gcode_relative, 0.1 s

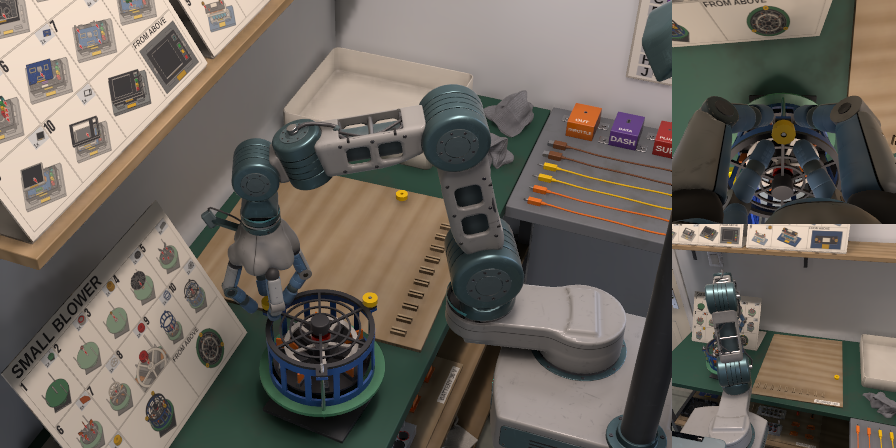R 536 168 1040, -1 -1 -100, -78 -63 1, 37, tips 0 -28 158, 27 0 157, 0 28 158, -28 0 158. Base. Camera -26 1258 2218, 29 -71 -64, -93 -36 -2

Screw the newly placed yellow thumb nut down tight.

G91 G1 X-0.1 Y0.3 Z0.0 A0.0 B0.0 C11.6 S36.8
M100 (index) 0.1 0.0 1.1
